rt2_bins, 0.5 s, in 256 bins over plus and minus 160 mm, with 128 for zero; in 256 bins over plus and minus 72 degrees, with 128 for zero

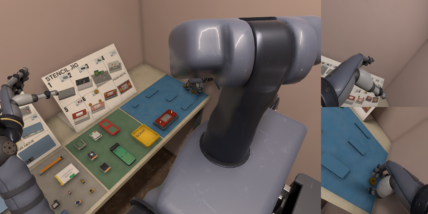R 458 -633 16, 1 -14 -99, 100 4 1, 36, tips 15 21 124, 24 72 126, 6 72 126, -10 40 67, -22 39 60. L 586 75 441, 18 -98 -9, -95 -15 -29, 96, tips 15 12 123, 21 -106 124, 4 -106 125, -13 -107 122, -28 -104 102. Base. Camera -1 225 824, 46 -55 -70, -77 -64 0

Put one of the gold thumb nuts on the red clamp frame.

0 128 128 128 128 128 128 205 128 135 128 127 122 128 127 120 129 128 128 128 128 128 128 128 128 128 128 128 128 0 128 128 128 128 128 128 128 128 128 128 128 128 128 128 128 128 128 128
